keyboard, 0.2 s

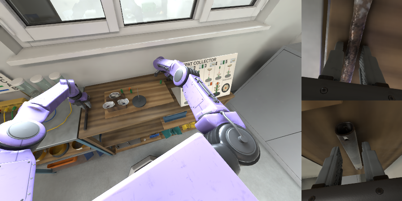R 188 594 686, 60 78 18, -29 1 96, 34. L -458 607 392, -2 100 4, 96 1 28, 29. Camera 620, 0 81 59, 100 0 0

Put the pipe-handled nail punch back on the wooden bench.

R> a19 r25 s8 L> a1 r26 s10
